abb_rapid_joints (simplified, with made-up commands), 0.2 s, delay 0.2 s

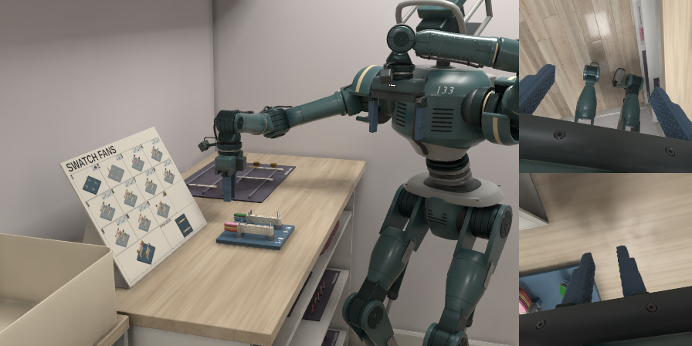R joints 64 45 -53 75 67 -102 84, 545 -344 868, 1 0 -100, -89 -46 0, 27. L joints 124 29 -101 87 -61 98 -122, 459 122 1107, 0 0 -100, 0 -100 0, 110. Torso joints 337. Base. Camera 1706 894 1399, -69 -67 -26, -70 72 0
T_ROB_R: MoveAbsJ [64.2,44.8,-53.2,75.1,67.1,-101.5,84.4], v10, fine, tool0;
T_ROB_R: g_MoveTo 27.0;
T_ROB_L: MoveAbsJ [123.7,29.2,-100.6,87.5,-61.1,97.7,-122.4], v10, fine, tool0;
T_ROB_L: g_MoveTo 110.0;
Set_torso [337.1];
Set_base [0.0,0.0,0.0];

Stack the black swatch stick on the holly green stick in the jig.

T_ROB_R: MoveAbsJ [58.1,57.8,-49.2,78.2,70.8,-98.8,75.4], v300, fine, tool0;
Set_base [0.0,0.2,0.0];
